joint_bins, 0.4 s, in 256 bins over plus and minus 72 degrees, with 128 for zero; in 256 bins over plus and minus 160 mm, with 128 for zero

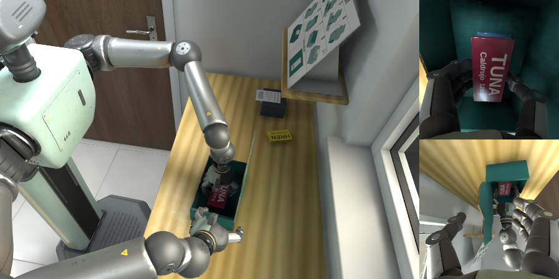R joints 105 55 -105 93 -48 33 -30, 621 -180 1039, 16 68 -72, -98 16 -7, 88, tips 0 -54 145, 23 52 146, 0 52 147, -23 52 147. L joints 99 7 -118 75 -66 15 -25, 586 37 851, 0 1 -100, 100 -7 0, 57, tips 0 39 145, 23 -36 146, 0 -36 146, -23 -36 146. Torso joints 710. Base. Camera 655 -537 1810, -12 64 -76, 98 21 1

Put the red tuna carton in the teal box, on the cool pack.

128 128 128 128 128 128 128 177 128 128 128 128 128 128 128 128 128 128 128 128 126 127 127 126 130 127 127 85 128 128 128 128 128 128 128 128 128 128 128 128 128 128 128 128
